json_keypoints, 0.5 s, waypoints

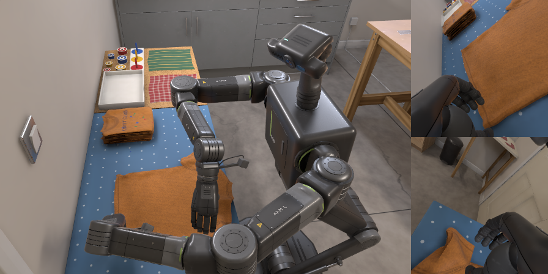R 340 169 894, 0 0 -100, 20 98 0, 40, tips 15 19 125, 21 74 125, 4 75 125, -12 75 122, -28 77 109. L 605 179 863, 0 0 -100, -6 100 0, 39, tips 15 -20 125, 21 -74 125, 4 -74 125, -12 -75 122, -28 -77 109. Base. Camera 455 707 1714, -13 -74 -66, -99 15 2
{"right": {"points": [339.8, 168.8, 1013.5, 334.0, 139.3, 893.5, 346.3, 198.1, 893.5], "thumb": [15.3, 19.3, 124.7], "index": [20.8, 73.9, 125.3], "middle": [3.9, 74.7, 124.9], "ring": [-12.3, 75.1, 122.0], "little": [-27.5, 77.1, 109.4]}, "left": {"points": [605.9, 179.3, 982.6, 603.7, 208.7, 862.6, 607.2, 149.7, 862.6], "thumb": [15.3, -20.0, 124.5], "index": [21.1, -74.0, 125.2], "middle": [3.8, -74.1, 125.2], "ring": [-12.4, -75.5, 122.0], "little": [-27.6, -77.0, 109.0]}, "base": [0.0, 0.0, 0.000]}

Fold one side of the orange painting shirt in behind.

{"right": {"points": [339.9, 168.9, 1013.5, 334.0, 139.4, 893.5, 346.4, 198.3, 893.5], "thumb": [15.4, 19.3, 124.8], "index": [20.8, 74.2, 125.9], "middle": [3.9, 74.5, 124.3], "ring": [-12.4, 75.4, 122.0], "little": [-27.4, 77.7, 109.3]}, "left": {"points": [608.2, 174.8, 936.0, 607.3, 204.5, 816.1, 610.7, 145.4, 816.0], "thumb": [15.4, -19.7, 124.5], "index": [21.1, -74.7, 125.4], "middle": [3.8, -73.8, 125.3], "ring": [-12.5, -76.1, 122.0], "little": [-27.4, -77.6, 109.0]}, "base": [-0.1, 0.0, 0.000]}
